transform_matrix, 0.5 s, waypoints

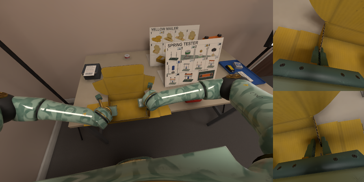R 445 -115 35, 47 -1 -88, 2 -100 2, 20. L 441 111 31, 63 1 -78, 1 -100 0, 3. Base. Head -9 53. Camera 133 -11 583, 60 -9 -80, -15 -99 0
right matrix: 0.881 0.022 0.472 0.445 0.028 -1.000 -0.007 -0.115 0.472 0.019 -0.881 0.035; gripper: 0.020
left matrix: 0.779 0.008 0.627 0.441 0.006 -1.000 0.006 0.111 0.627 -0.001 -0.779 0.031; gripper: 0.003
base: 0.000 0.000 0.000
head: -0.150 0.921

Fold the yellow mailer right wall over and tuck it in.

right matrix: 0.957 0.067 0.283 0.388 0.005 -0.977 0.213 -0.179 0.290 -0.203 -0.935 0.114
left matrix: 0.760 0.043 0.648 0.435 0.024 -0.999 0.039 0.112 0.649 -0.014 -0.761 0.023; gripper: 0.000
